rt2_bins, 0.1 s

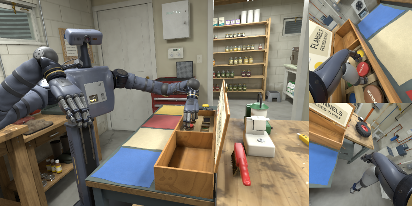R 469 -317 247, 0 0 -100, 100 0 0, 96, tips 15 -12 123, 21 106 124, 4 106 125, -13 107 122, -28 104 102. L 558 243 56, -1 0 -100, -35 94 0, 63, tips 15 -8 124, 23 -86 126, 6 -86 126, -10 -42 57, -22 -41 52. Base. Camera 1039 -618 432, -61 75 -25, 78 62 -7

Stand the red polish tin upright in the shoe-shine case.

0 128 128 128 128 128 128 0 128 128 128 128 128 128 128 128 128 128 128 128 128 128 128 128 129 137 128 128 128 69 128 128 128 128 130 128 128 129 127 128 129 129 128 128 129 128 128 128
